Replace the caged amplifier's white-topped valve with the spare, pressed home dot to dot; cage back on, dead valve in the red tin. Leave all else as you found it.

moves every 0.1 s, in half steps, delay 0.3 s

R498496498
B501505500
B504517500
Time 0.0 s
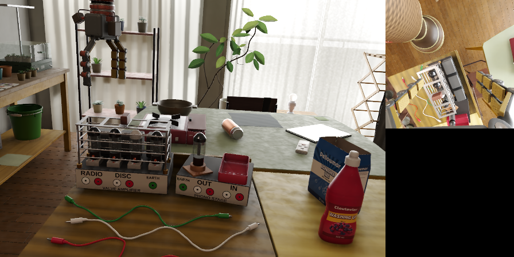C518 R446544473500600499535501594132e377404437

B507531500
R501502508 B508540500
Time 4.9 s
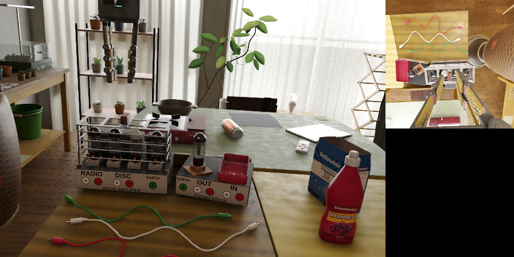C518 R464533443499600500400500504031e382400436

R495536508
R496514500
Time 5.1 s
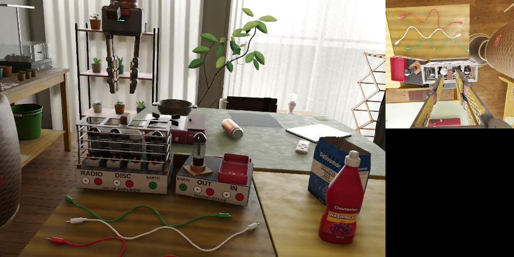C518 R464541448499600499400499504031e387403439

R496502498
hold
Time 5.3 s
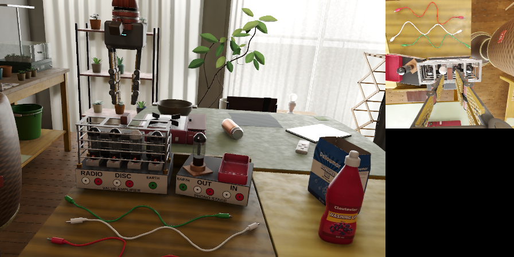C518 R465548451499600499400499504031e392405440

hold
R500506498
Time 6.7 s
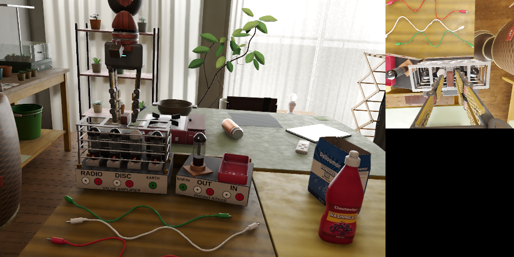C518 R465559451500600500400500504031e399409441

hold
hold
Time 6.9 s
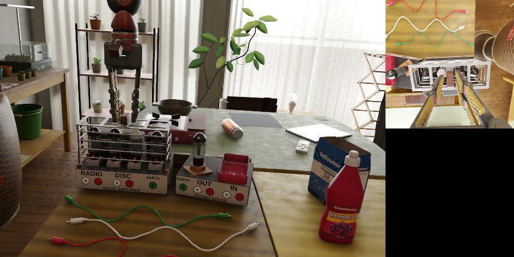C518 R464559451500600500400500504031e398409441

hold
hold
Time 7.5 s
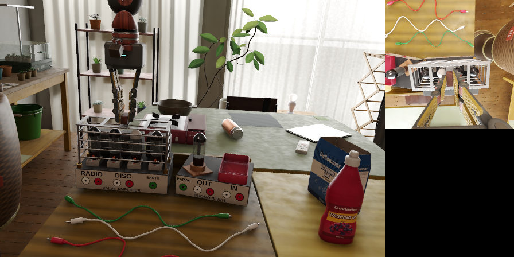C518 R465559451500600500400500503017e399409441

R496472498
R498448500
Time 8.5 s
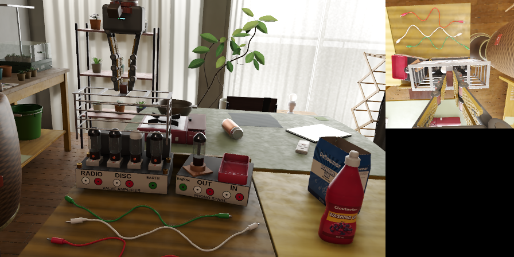C518 R465537447500600500400500502016e384401438

R504576440
R500596466
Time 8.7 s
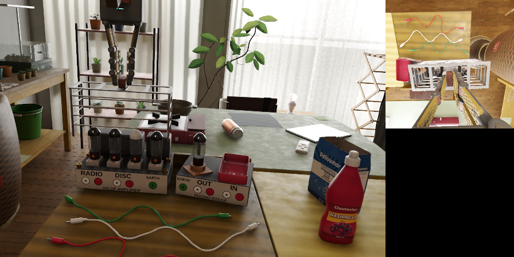C518 R466533438500600500400500500016e382401435

R497600482498498500500
R495600492
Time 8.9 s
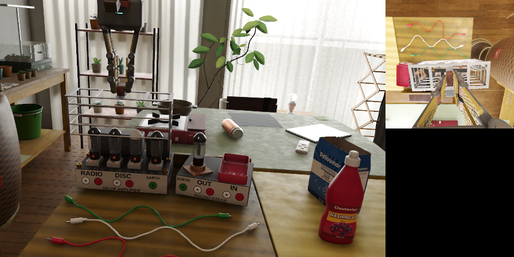C518 R467537429500600501400500498016e386402432

R496592498
R496570500500500498500
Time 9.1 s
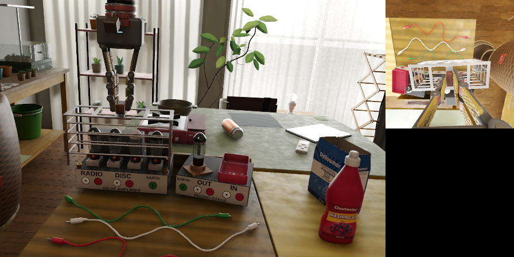C518 R467547425500600500400500497016e392405431

R496542500
R498516500
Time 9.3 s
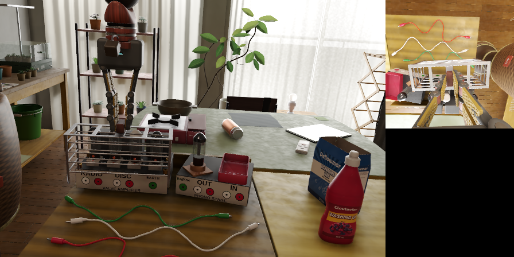C518 R467558424499600500400499496016e399409430

hold
hold
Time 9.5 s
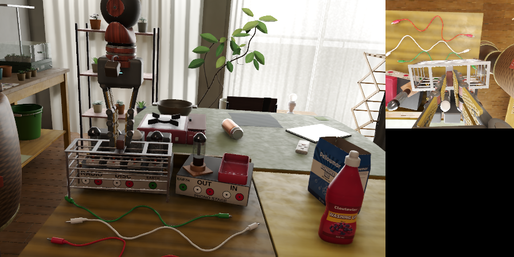C518 R467567424499600500400499496016e405413429

hold
R498506500
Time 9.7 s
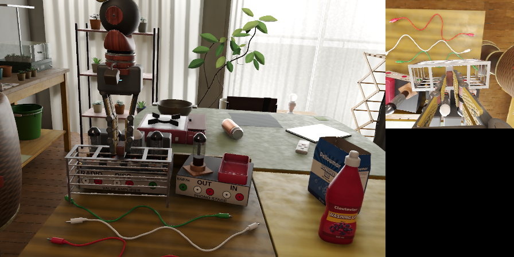C518 R467569424500600500400500496016e406414429

R496514500
R494518500
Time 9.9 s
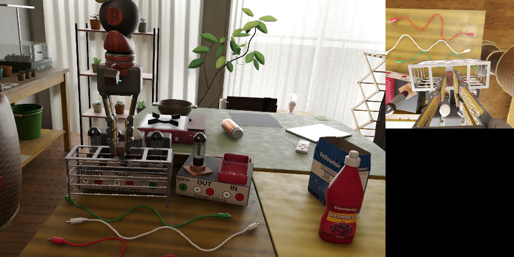C518 R467569424500600500400500496016e407414429

R496516498
R498514498
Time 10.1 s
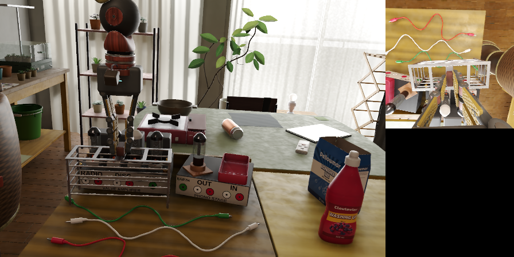C518 R467570424500600500400500496016e407415429

R498512498500500500515
hold
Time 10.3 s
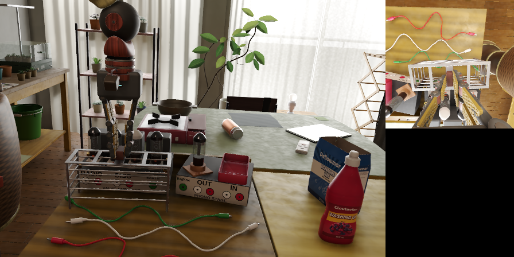C518 R467572424500600500400500496016e409416429

hold
hold
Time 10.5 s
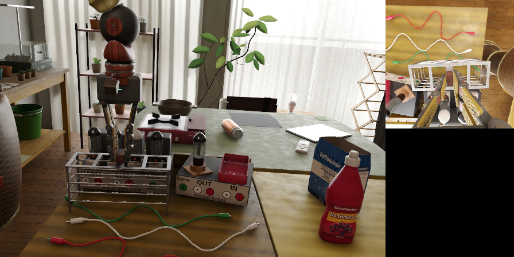C518 R467574424500600500400500496016e410417429

R496500500
hold
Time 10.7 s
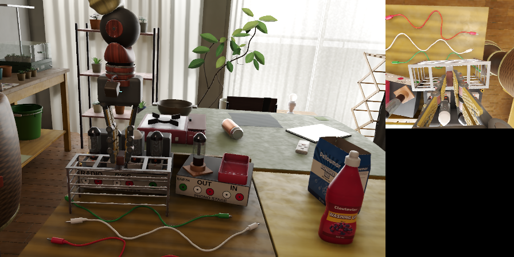C518 R467575424500600500400500496016e411417429

hold
hold
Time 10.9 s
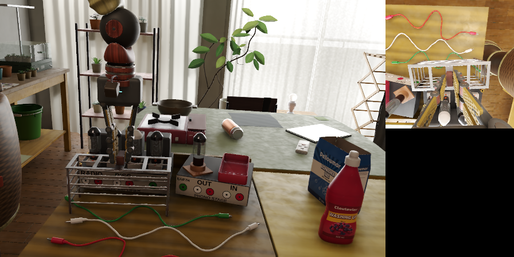C518 R467575424500600500400500496021e411418429

R496494500
R496482500
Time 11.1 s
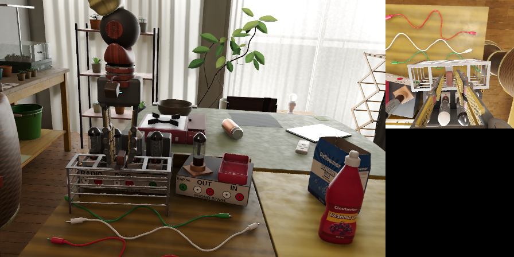C518 R467575424500600500400500496031e411418429

R498466502502502500500
R501448514510502499500
R504440530520502499507
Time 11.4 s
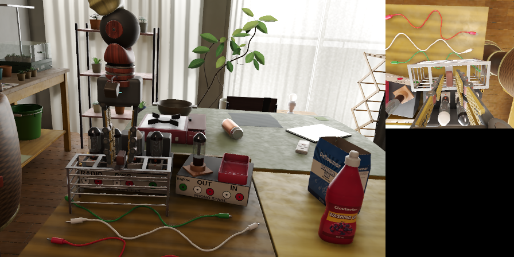C518 R467575424500600500400500496031e411418429

R508452557534504500500
R512472579548506501500
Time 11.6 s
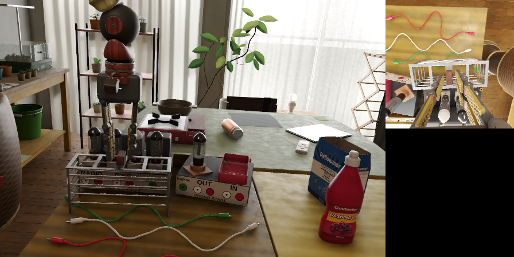C518 R467572424500600500400500497031e409416429

R516488587554506500500
R514494581552506500500
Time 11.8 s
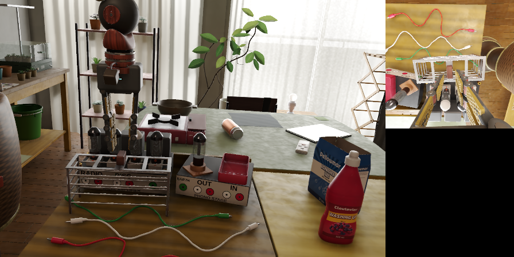C518 R467566427500600506400500498031e405413429

R510496561540504499500
R505496540528504498500
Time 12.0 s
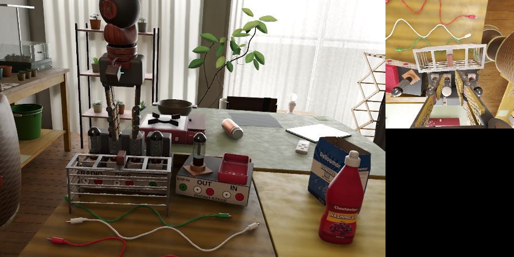C518 R468563435500598521400500500032e405413428

R501494520
R498496506
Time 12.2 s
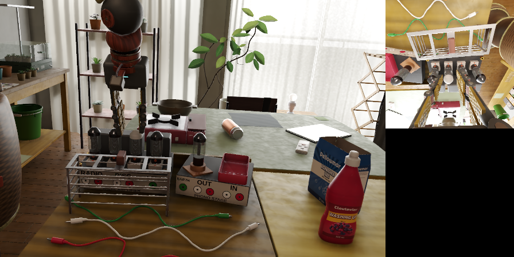C518 R470563444500592538400499502038e407416426

hold
R498498498502500500500
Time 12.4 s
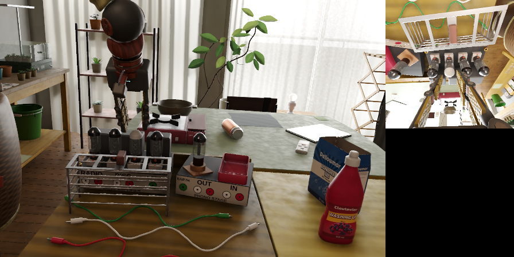C518 R471563448501588547400500503038e409417425

hold
hold
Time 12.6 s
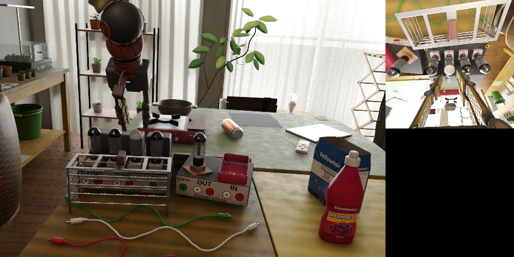C518 R471563449502587549400500503038e409418425

R496510498
R496526500
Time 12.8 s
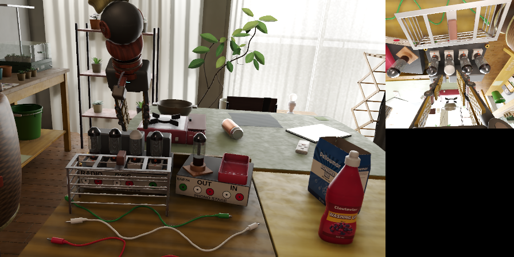C518 R471563449501587550400500504038e409418425

R496540500
R498544498e538530495
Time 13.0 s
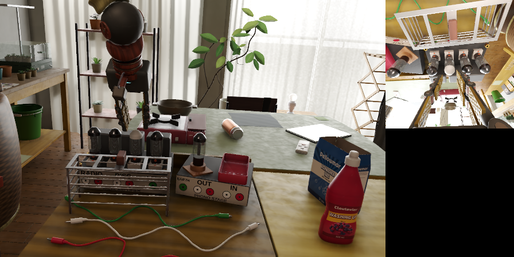C518 R471563449501587550400500504038e409418425

R496540498e534526494
R498526498e524520496
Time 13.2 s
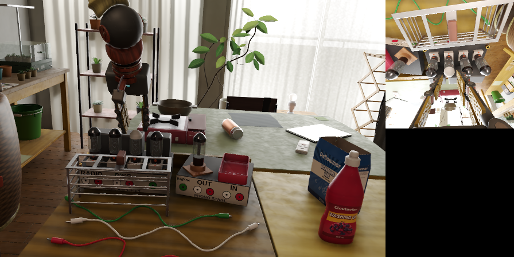C518 R471566449501587550400500503038e411420424

R498512500e512514499
R496500500e506506500
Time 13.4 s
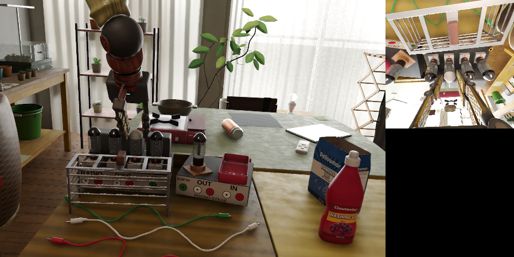C518 R471571449501587550400499503038e414422424

Re506504500
R498496498500500498461
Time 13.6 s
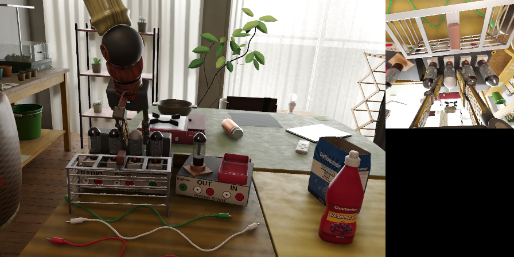C518 R471574449501587550400499503038e417424423

hold
R498496500500500500500
